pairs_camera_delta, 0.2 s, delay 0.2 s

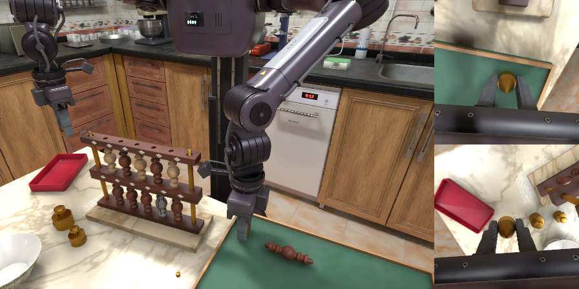R -391 -40 703, 1 87 49, 69 35 -64, 27. L 60 187 601, 1 88 48, 35 -45 82, 27. Base. Camera 512, -1 -87 -48

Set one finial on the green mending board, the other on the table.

R: position x=+0 y=+70 z=+39 rotation rx=-0.1 ry=+15.0 rz=+8.3 grip=-27 | L: position x=+1 y=+4 z=+1 rotation rx=+0.0 ry=-0.2 rz=+0.0 grip=-27 | base forward=+0 left=+0 turn_left=+0.0
